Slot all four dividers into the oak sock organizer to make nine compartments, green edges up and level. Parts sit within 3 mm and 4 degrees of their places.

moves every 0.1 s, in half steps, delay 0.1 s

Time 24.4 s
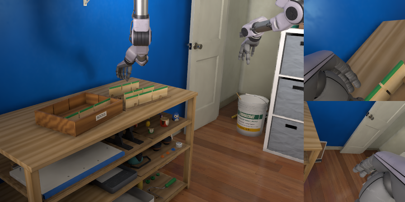C519 R627581661500600500497500600096t515488623i526605624m505606625r484606622l460602603e644511560 L460626718494600506555508417018t515470625i522437626m505437625r488436621l468436609e488547622

L500516500501500497500
L500534500
L497542499
L500540500t500497500i500503500m500501501r500501500l501502500
L500532500t500494500i499506500m500504501r500504500l501506500
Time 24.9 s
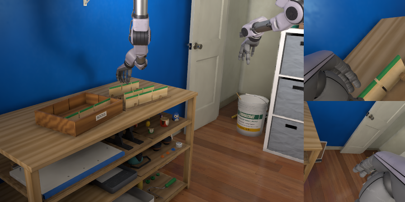C519 R627581661500600500497500600096t515488623i526605624m505606625r484606622l460602603e644511560 L460633718495600506555508417018t515470625i522437626m505437625r488436621l468436609e487546625

L500524500i499506500m500505500
Lt500494500i499507500m500506500r500504500l501506500
L500502500t500495499i499507499m500506499r500504500l501506500
Lt500495500i499507500m500506500r500504500l501506500
Lt500499499i500502499m500506499r500504500
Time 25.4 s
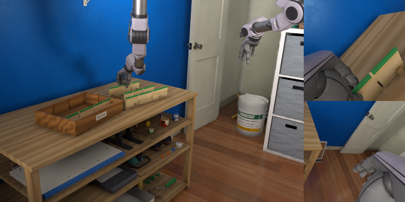C519 R627581661500600500497500600096t515488623i526605624m505606625r484606622l460602603e644511560 L460638718495600506555508417004t515463625i521444626m505443626r488441621l470443610e485546629

Lt500493498i500506498m500501499r500505500l501504500
Lt502478490i499513494m500504497r501508500l501504500
Lt505465482i498520491m500506496
L500498500t506462478i498523488m500508495
L500494500t505464480i498525488m500509495r500505498
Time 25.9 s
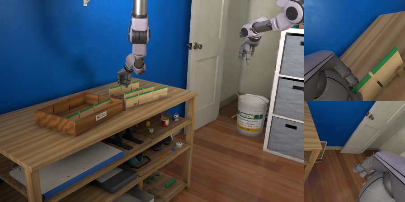C519 R627581661500600500497500600096t515488623i526605624m505606625r484606622l460602603e644511560 L460638718495600506555508417000t515460624i521445626m505447624r489450622l471450610e485546629

L500490500t505465480r500506497
L500480500
L500468500i498525487
L500452500
L500438500
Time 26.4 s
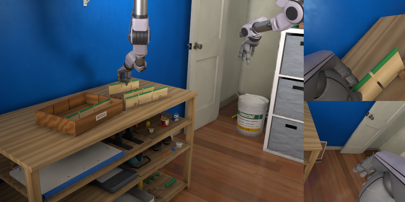C519 R627581661500600500497500600096t515488623i526605624m505606625r484606622l460602603e644511560 L460633718495600506555508417000t515459623i521445626m505447624r489451621l471451610e486546626

L502432499
L502432499
L500456500
hold
hold
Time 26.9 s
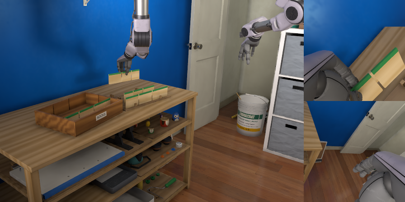C519 R627581661500600500497500600096t515488623i526605624m505606625r484606622l460602603e644511560 L460617718496600506555508417000t515459623i521445626m505448624r489451621l471451610e489547618

hold
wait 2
L490498478500514500500
L476498451500528500500
L461500419502544499500
L453498400502558499500
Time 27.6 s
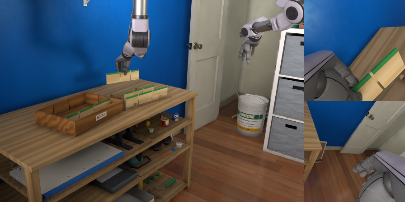C519 R627581661500600500497500600096t515488623i526605624m505606625r484606622l460602603e644510560 L458617713496600506546508411000t515459623i521445626m505448624r489451621l471451610e485548611

L448498385502566499500
L449496387503566496500
L448496390503562496500
L450496393501554497500
L452496398500546496500t505466481i498525487
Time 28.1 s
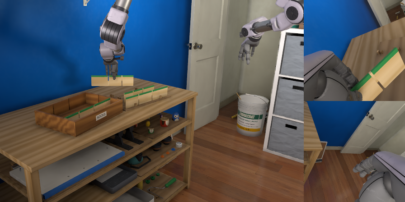C519 R627581661500600500497500600096t515488623i526605624m505606625r484606622l460602603e645510560 L444616683502600510490510401000t515459623i521445626m505448624r489451621l471451610e455536583

L456496405500538496500
L457498412500534496500
L460500413498528496500
L458498413498524496500
L457498407498522496500
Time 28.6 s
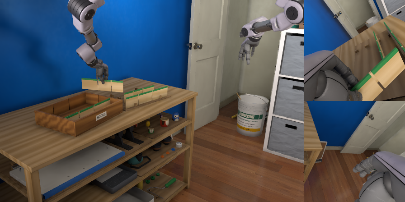C519 R627581661500600500497500600096t515488623i526605624m505606625r484606622l460602603e644510560 L433616657508599508456511411000t515459623i521445626m505448624r489451621l471451610e426511578

L452496401498522496500
L449498400500522496500
L453502407500520496500
L462508421499516498500
L472516440499512498500
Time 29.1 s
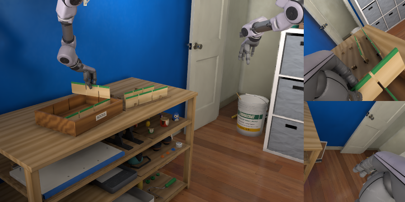C519 R627581661500600500497500600096t515488623i526605624m505606625r484606622l460602603e644510560 L421615631512599507439512422000t515459623i521445626m505448624r489451621l471451610e417499580

L485518467
L493510488
hold
hold
hold
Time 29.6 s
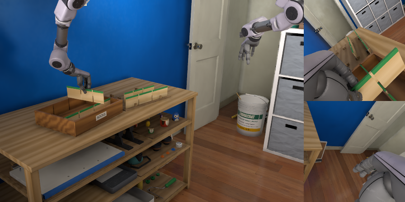C519 R627581661500600500497500600096t515488623i526605624m505606625r484606622l460602603e644511560 L417618623513599506435513425000t515459623i521445626m505448624r489451621l471451610e419502580

L502504499498502501500
L503508496497504499500
L502510499499502498500
L500510500
L498506496500496500500t505466482i498526487m500508496r500506497
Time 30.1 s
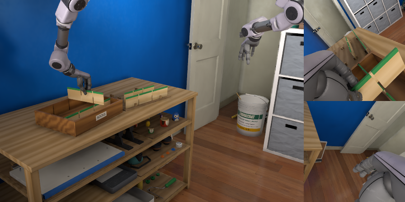C519 R627581661500600500497500600096t515488623i526605624m505606625r484606622l460602603e644511560 L417620622513599505434512426000t515459623i521445626m505448624r489451621l471451610e420504580

L498504496
L499504498
L502504504500502500500
L504506503
L503508501500498500500
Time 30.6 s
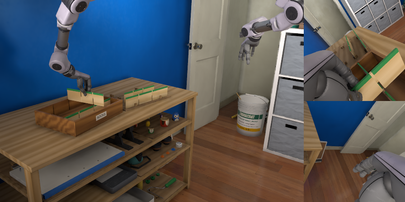C519 R627581661500600500497500600096t515488623i526605624m505606625r484606622l460602603e644511560 L417621622514599505435513425000t515459624i521446626m505448624r489451621l471451610e421506580

L500508500501498502500
L496508502
L495506498501502502500
L495504496501504502500
L499502498500500500500
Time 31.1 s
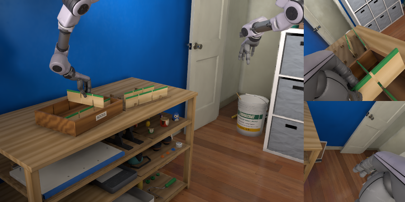C519 R627581661500600500497500600096t515488623i526605624m505606625r484606622l460602603e644511560 L417623622512599505435512425000t515459624i521445626m505448624r489451621l471451610e422508580

L502502504500496500500
L504504503501498502500
L502506499
hold
hold
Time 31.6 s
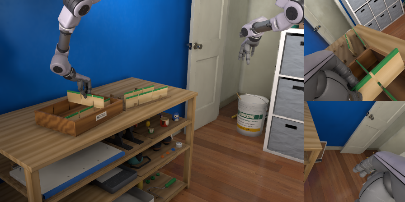C519 R627581661500600500497500600096t515488623i526605624m505606625r484606622l460602603e644511560 L417625622512599506435512425000t515459624i521446626m505448624r489451621l471451610e423509580

hold
L502510499499502503500
L504520498501502506500
L504526500500500504500
L502530499
L500532500
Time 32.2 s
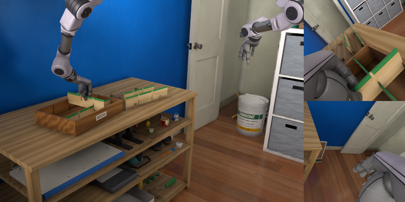C519 R627581661500600500497500600096t515488623i526605624m505606625r484606622l460602603e644511560 L418628622509599506434510425000t515459624i521446626m505448624r489451621l471451610e425512581

L500532500
L497530499
L500526500
L500518500
L500512500
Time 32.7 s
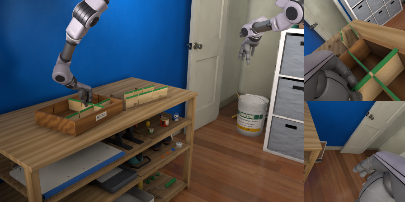C519 R627581661500600500497500600096t515488623i526605624m505606625r484606622l460602603e644511560 L418637622509599506434511425000t515459624i521446626m505448624r489451621l471451610e431522587

L500508500
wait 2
Lt504474488i498520490m500506497r500505498
L500502500t501491497i499507497m500502499r500502499
Lt500501500i500499500m500499500r500499500
Ll500499500
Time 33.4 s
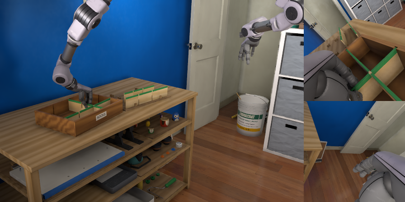C519 R627581661500600500497500600096t515488623i526605624m505606625r484606622l460602603e644511560 L418638622509599506434510425000t516460624i521445626m505448624r489451621l471451610e432523589

L501500497i500499500m500499500r500499500l500498500
L499494498t500500499m500499500r500499500
L497474499t500502500i500498500m500497500r500497500l499496500
L499454503t500507500i501492499m500492500r499494500l498490501
L504442512500496500500t499510501i501491499m500491501r499489500l498489500
